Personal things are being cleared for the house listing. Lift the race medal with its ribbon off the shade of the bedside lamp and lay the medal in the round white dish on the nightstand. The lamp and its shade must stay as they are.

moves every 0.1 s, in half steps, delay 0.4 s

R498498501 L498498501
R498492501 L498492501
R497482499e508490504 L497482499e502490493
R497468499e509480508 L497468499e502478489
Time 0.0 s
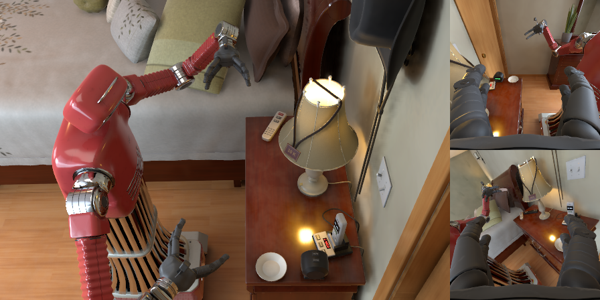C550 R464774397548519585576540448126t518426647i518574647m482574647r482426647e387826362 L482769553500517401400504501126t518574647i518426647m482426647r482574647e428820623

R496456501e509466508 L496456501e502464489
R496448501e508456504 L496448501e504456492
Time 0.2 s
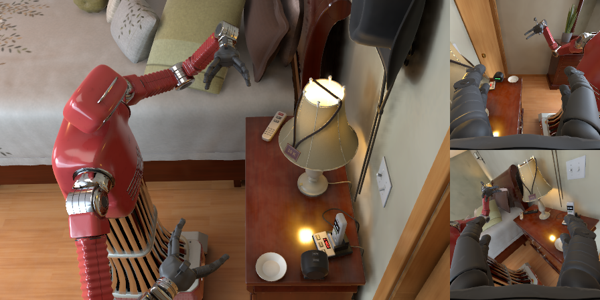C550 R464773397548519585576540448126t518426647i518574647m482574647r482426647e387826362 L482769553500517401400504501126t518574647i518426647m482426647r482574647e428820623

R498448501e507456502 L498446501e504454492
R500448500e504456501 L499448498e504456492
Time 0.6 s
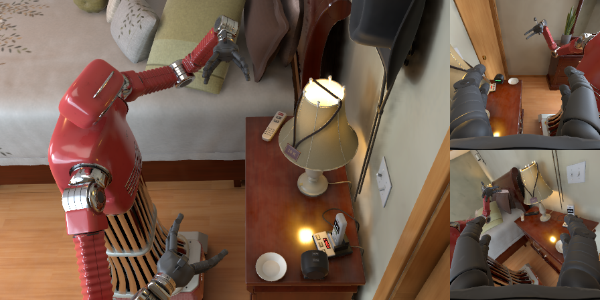C550 R463764397548519585576540448126t518426647i518574647m482574647r482426647e389819363 L481760553500517401400504501126t518574647i518426647m482426647r482574647e429812620

R497462499e499464504 L498460501e497462497
R499460498e499462504 L498460501e498462494
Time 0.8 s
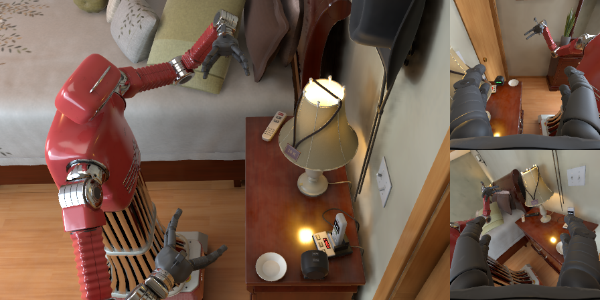C550 R464759397548519585576540448126t518426647i518574647m482574647r482426647e390814363 L482755553500517401400504501126t518574647i518426647m482426647r482574647e430807620

R500456500e501460504 L500458500e498460494
R498456501e501460502 L500456500e499458496
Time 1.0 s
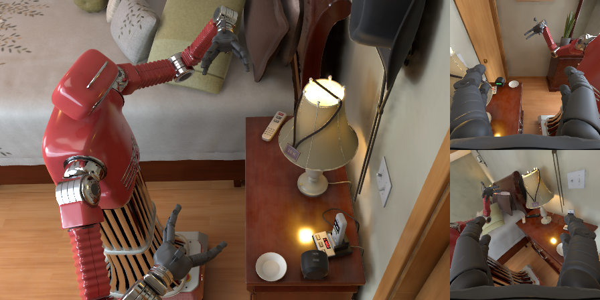C550 R464755397548519585576540448126t518426647i518574647m482574647r482426647e390809363 L482751553500517401400504501126t518574647i518426647m482426647r482574647e430803619

R498456501e501460502 L500456500e501458496
R500458500e501460502 L498456501e499460496
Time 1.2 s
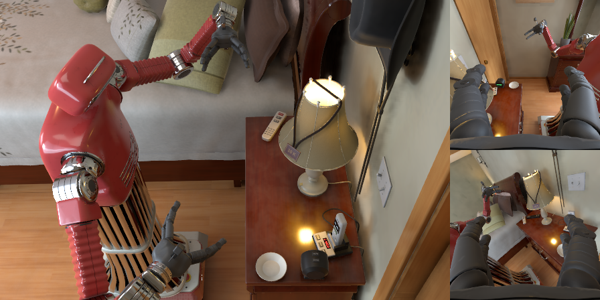C550 R464750397548519585576540448126t518426647i518574647m482574647r482426647e390805363 L482746553500517401400504501126t518574647i518426647m482426647r482574647e429799619

R500464500e499466504 L498464501e497464497
R498476501e499476509 L500476500e494474496
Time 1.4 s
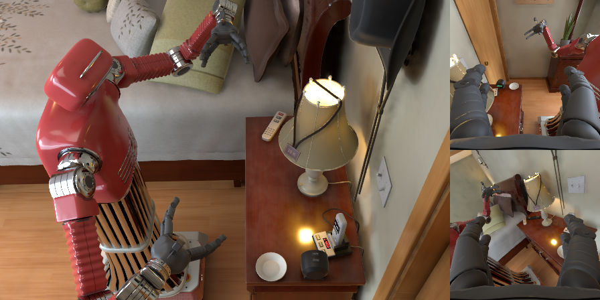C550 R464746397548519585576540448126t518426647i518574647m482574647r482426647e390800364 L482742553500517401400504501126t518574647i518426647m482426647r482574647e429794618

R498490501
hold
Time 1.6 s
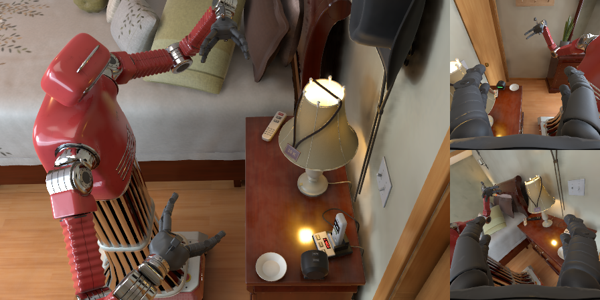C550 R464741397548519585576540448126t518426647i518574647m482574647r482426647e390796364 L482737553500517401400504501126t518574647i518426647m482426647r482574647e429789618

R500496500
hold
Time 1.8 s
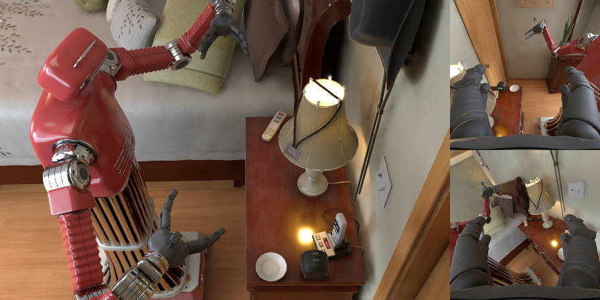C550 R464739397548519585576540448126t518426647i518574647m482574647r482426647e390793365 L482734553500517401400504501126t518574647i518426647m482426647r482574647e429786617

hold
L503494497502498499500t500498500i500502500m500502500r500498500
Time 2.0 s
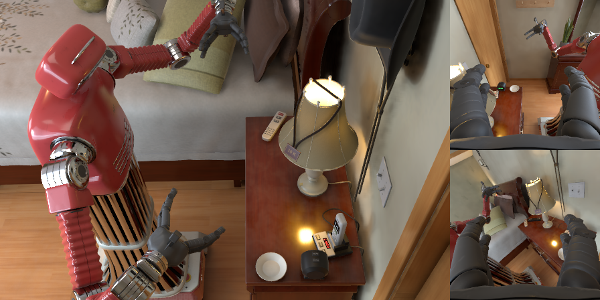C550 R464739397548519585576540448126t518426647i518574647m482574647r482426647e390793365 L482735553500517401400504501126t518574647i518426647m482426647r482574647e429786617

L513494494504494501500t500495500i500505500m500505500r500495500
L526494489509490501500t500492500i500508500m500508500r500492500
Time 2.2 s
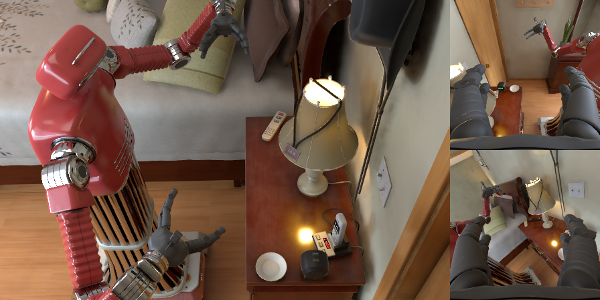C550 R464739397548519585576540448126t518426647i518574647m482574647r482426647e390793365 L482735553500517401400504501126t518574647i518426647m482426647r482574647e429786617

L538494483511486502500t500490500i500510500m500510500r500490500
L553492476516480503500t500490500i500510500m500510500r500490500
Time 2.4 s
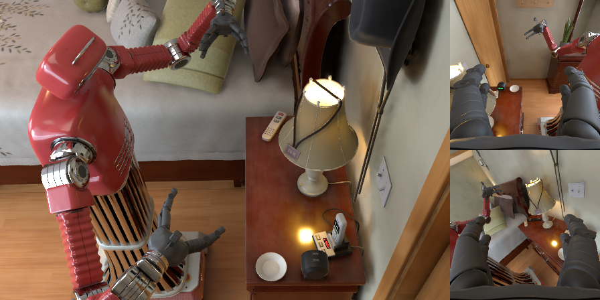C550 R464738397548519585576540448126t518426647i518574647m482574647r482426647e390793365 L482734553500517402400504501126t518573647i518427647m482427647r482573647e429786617

L564492470520476504500t500492500i500510500m500510500r500489500
L569490466522474503500t500494500i500511500m500511500r500489500
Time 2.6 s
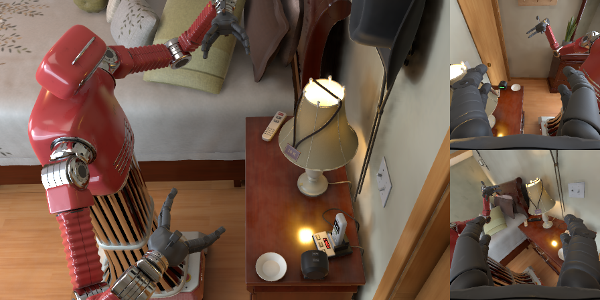C550 R464738397548519585576540448126t518426647i518574647m482574647r482426647e390793365 L485734551503520402400503497121t518569647i518431647m482431647r482569647e430784617

L572490465522474503500t500495500i500511500m500511500r500489500
L571490467522474503500t500494500i500511500m500511500r500489500
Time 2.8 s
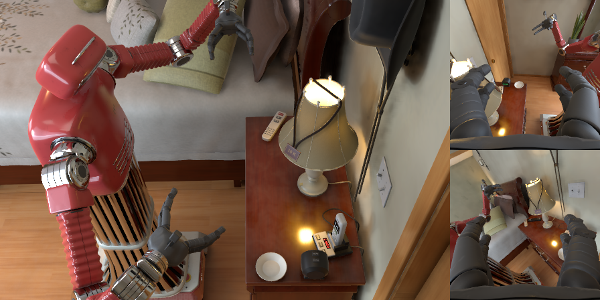C550 R464738397548519585576540448126t518426647i518574647m482574647r482426647e390793365 L491734549510526404400502490108t518562647i518438647m482438647r482562647e433780617

L571490467522472501500t500493500i500511500m500511500r500489500
L572490465522472501500t500492500i500511500m500511500r500489500
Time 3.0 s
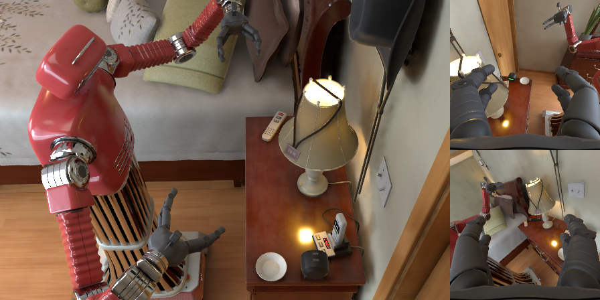C550 R464738397548519585576540448126t518426647i518574647m482574647r482426647e390793365 L499734545518534408402502481097t518557647i518444647m482444647r482555647e437775615

L574490464522472503500t500492500i500512500m500512500r500489500
L574490464522472503500t500492500i500511500m500511500r500489500
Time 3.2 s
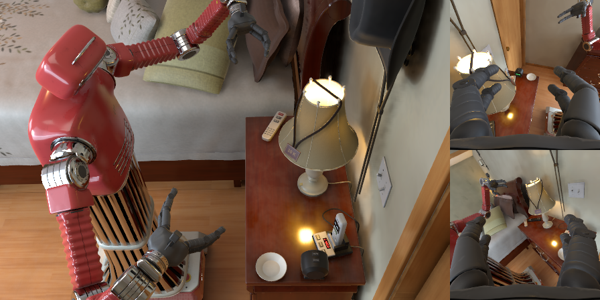C550 R464738397548519585576540448126t518426647i518574647m482574647r482426647e390793365 L507733542526542413404502473087t518554647i518451647m482451647r482549647e441770612

L574490464522472503500t500492500i500505500m500505500r500495500
L574490462522472503500t500491500i500504500m500504500r500496500
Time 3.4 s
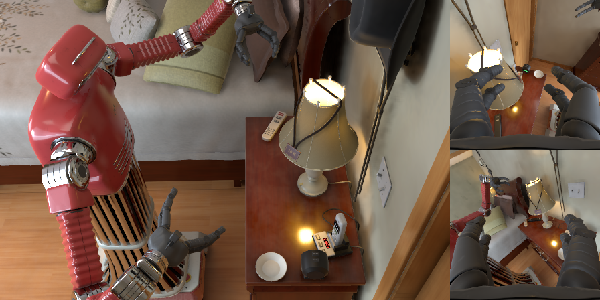C550 R464738397548519585576540448126t518426647i518574647m482574647r482426647e390793365 L516733538534549420407504463075t518549647i518458647m482458647r482542647e446764609

L572490463522474503500t500490500
L572492463522474503500t500495500
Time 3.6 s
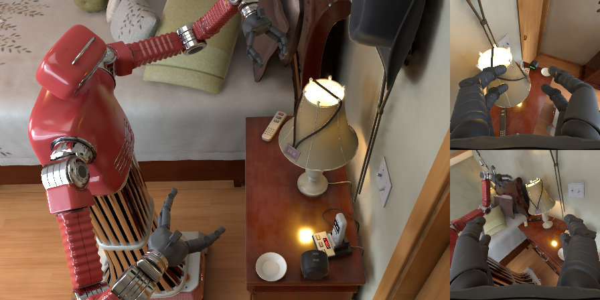C550 R464738397548519585576540448126t518426647i518574647m482574647r482426647e390793365 L524732535541556428411506455063t518544647i518465647m482465647r482535647e450758604

L569492466522474503500t500499500i500502500m500502500r500498500
L559492469518478502500t500498500i500501500m500501500r500499500
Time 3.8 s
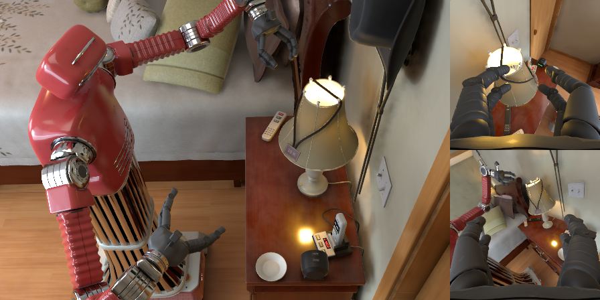C550 R464738397548519585576540448126t518426647i518574647m482574647r482426647e390793365 L533732531547562437416509447056t518538647i518467647m482467647r482533647e454751598

L547494476515482501500
L530496483511488501500
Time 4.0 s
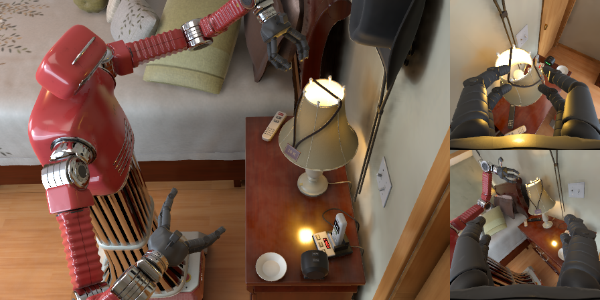C550 R464738397548519585576540448126t518426647i518574647m482574647r482426647e390793365 L541731528551568447421512440049t518533647i518468647m482468647r482532647e457744590

L518494490506492498500
hold
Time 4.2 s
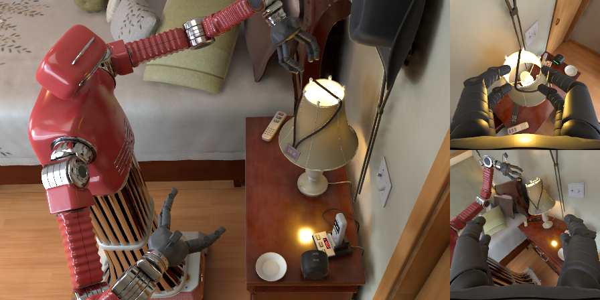C550 R464739397548519585576540448126t518426647i518574647m482574647r482426647e390793365 L548731524554572456426516435048t518533647i518469647m482469647r482531647e459738582

hold
L498498501500500500500
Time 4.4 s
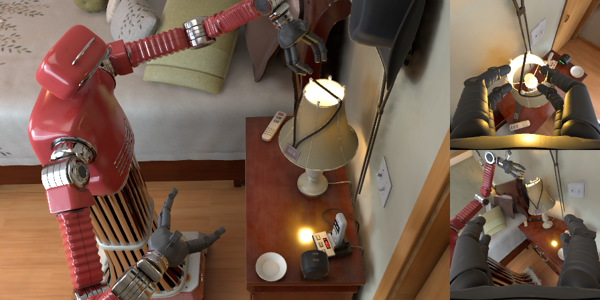C550 R464738397548519585576540448126t518426647i518574647m482574647r482426647e390793365 L552731523555574462429518432046t518531647i518469647m482469647r482531647e460734577

hold
hold
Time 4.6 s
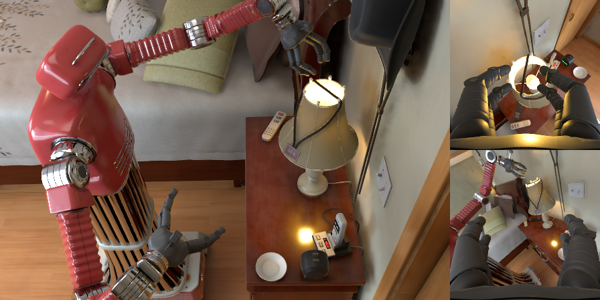C550 R464738397548519585576540448126t518426647i518574647m482574647r482426647e390793365 L553730522557574464430519431046t518531647i518469647m482469647r482531647e460733576

hold
hold
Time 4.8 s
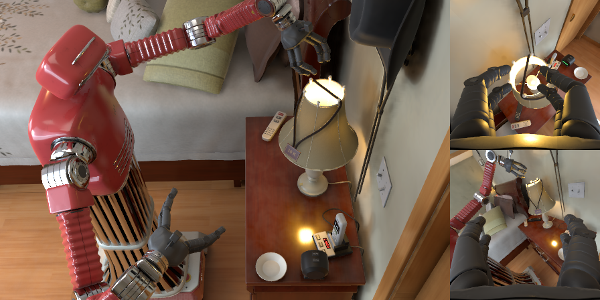C550 R464738397548519585576540448126t518426647i518574647m482574647r482426647e390793365 L553731522557574464430520431046t518531647i518469647m482469647r482531647e460733576

L496496501
L496494501
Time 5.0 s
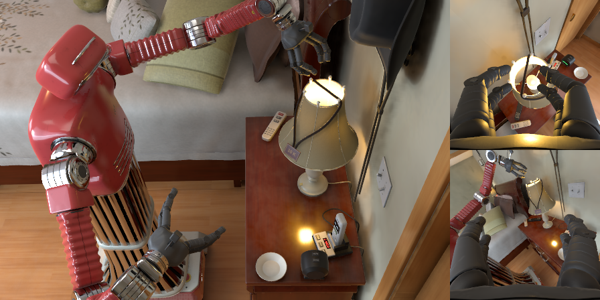C550 R464738397548519585576540448126t518426647i518574647m482574647r482426647e390793365 L553731522557574464430519431046t518531647i518469647m482469647r482531647e460733576

hold
hold
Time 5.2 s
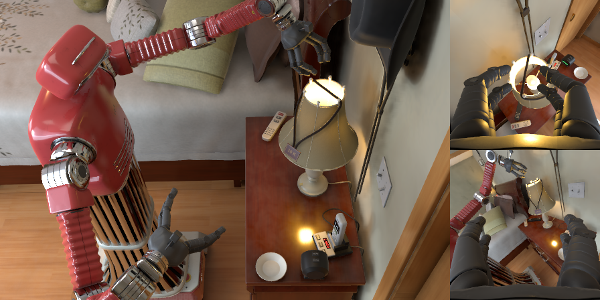C550 R464738397548519585576540448126t518426647i518574647m482574647r482426647e390793365 L553731522557574464430519431046t518531647i518469647m482469647r482531647e460733576

L497496499
hold
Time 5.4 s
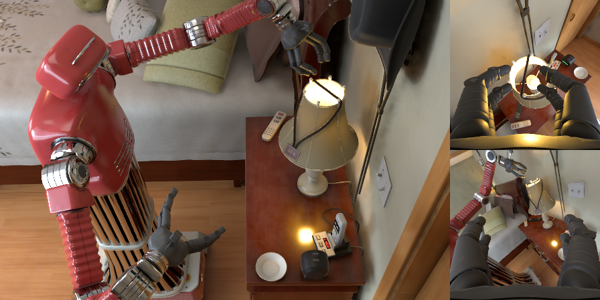C550 R464738397548519585576540448126t518426647i518574647m482574647r482426647e390793365 L553730522557574464430519431046t518531647i518469647m482469647r482531647e460733576

L499500498t500496500i500504500m500504500r500496500
L503506497t500494500i500506500m500506500r500492500
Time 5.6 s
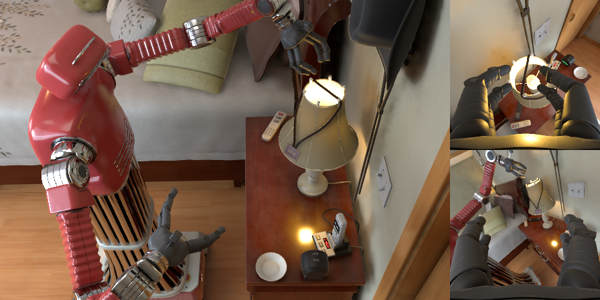C550 R464738397548519585576540448126t518426647i518574647m482574647r482426647e390793365 L553730522557574464430519431046t518531647i518469647m482469647r482531647e460733576

L509518495t500494500r500494500
L514532493t500494500i500506500m500506500r500494500
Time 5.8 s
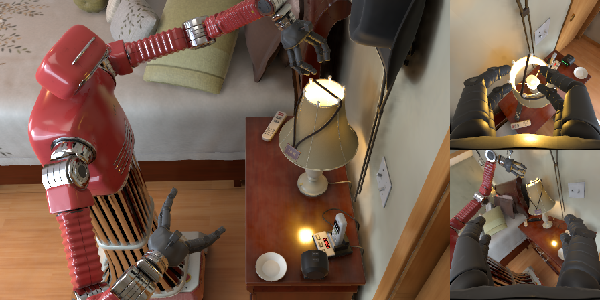C550 R464738397548519585576540448126t518426647i518574647m482574647r482426647e390793365 L553730522557574464430519431046t518531647i518469647m482469647r482531647e460733576

L520542489500498500500t500495500i500506500m500506500r500495500
L523548486t500492498i500511497m500511497r500489497
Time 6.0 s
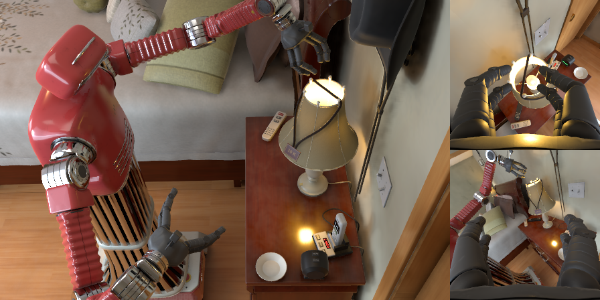C550 R464738397548519585576540448126t518426647i518574647m482574647r482426647e390793365 L553731522557574464430519431040t518528647i518472647m482472647r482528647e460733575

L525548485t500498500i500502500m500502500r500498500e507526478
L523542486
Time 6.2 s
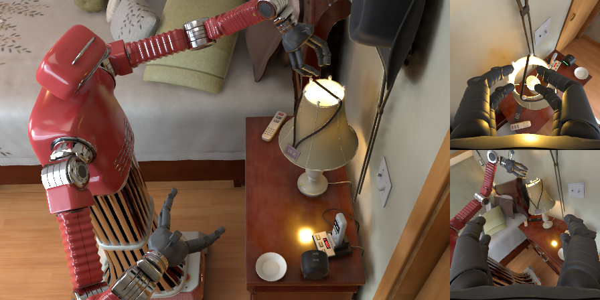C550 R464738397548519585576540448126t518426647i518574647m482574647r482426647e390793365 L555734521557574464430519431033t518524647i518475647m482475647r482524647e461735575

L523538486500498500500i500497501m500497501r500503501
L521530487t500501500
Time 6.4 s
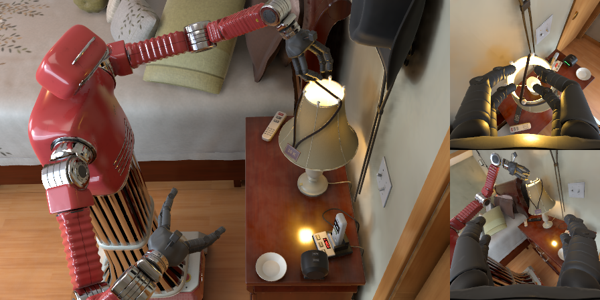C550 R464738397548519585576540448126t518426647i518574647m482574647r482426647e390793365 L558740520557574464431519430024t518520647i518480646m482480646r482520646e461737573

L519524487500500500500
L515520489
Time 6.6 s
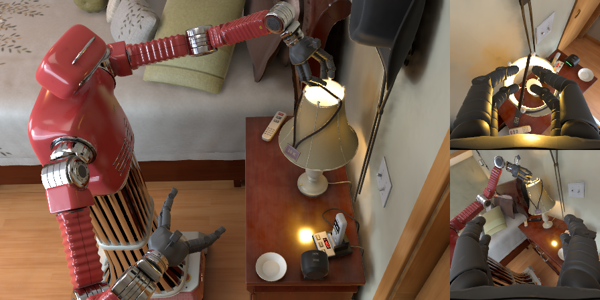C550 R464738397548519585576540448126t518426647i518574647m482574647r482426647e390792365 L560745518557574464431519430023t518519647i518481646m482481646r482519646e462740571

L510514492
L506508494
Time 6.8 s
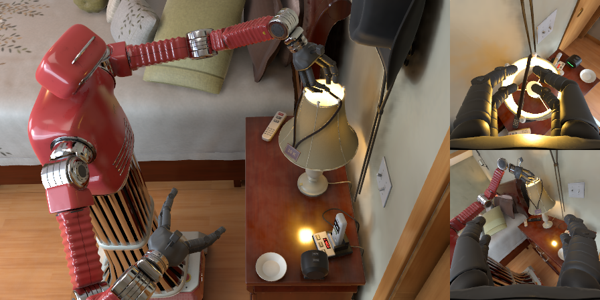C550 R464738397548519585576540448126t518426647i518574647m482574647r482426647e390793365 L562748517557574465431519430024t518520647i518480647m482480647r482520647e462740569

L503502497
hold
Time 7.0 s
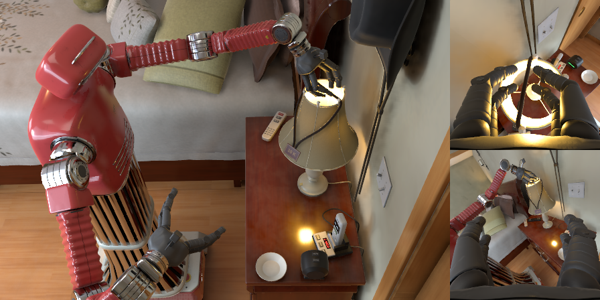C550 R464738397548519585576540448126t518426647i518574647m482574647r482426647e390793365 L565752515556575465431519430025t518520647i518479647m482479647r482520647e462740565

L498498501
hold
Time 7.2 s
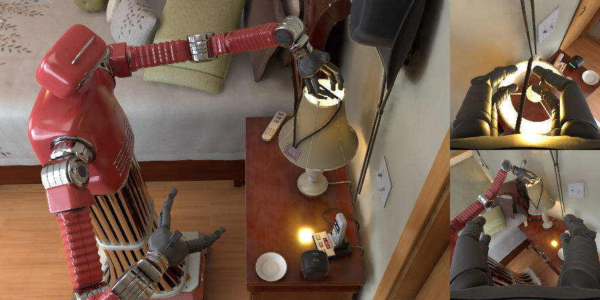C550 R464738397548519585576540448126t518426647i518574647m482574647r482426647e390793365 L566753515557574464431519430025t518520647i518479647m482479647r482520647e462740564

hold
Lt500496500i500503500m500503500r500496500
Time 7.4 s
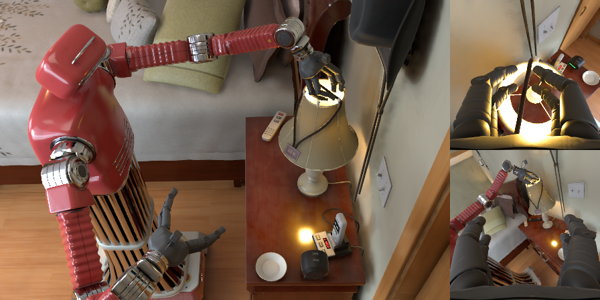C550 R464738397548519585576540448126t518426647i518574647m482574647r482426647e390793365 L566753514557574465431519430025t518520647i518479647m482479647r482520647e462740564

Lt500495500i500505500m500505500r500495500
Lt500495500i500505500m500505500r500495500
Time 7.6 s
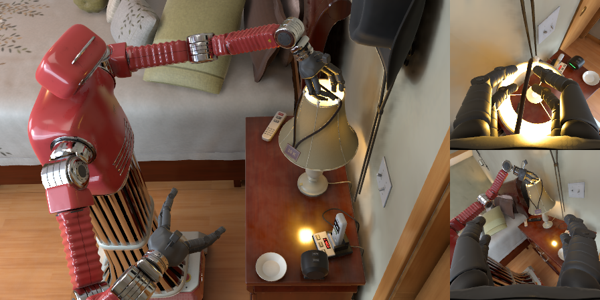C550 R464738397548519585576540448126t518426647i518574647m482574647r482426647e390793365 L566753514557574465431519430025t518520647i518479647m482479647r482520647e462740564

Lt500495500i500505500m500505500r500495500
Lt500495500i500505500m500505500r500495500
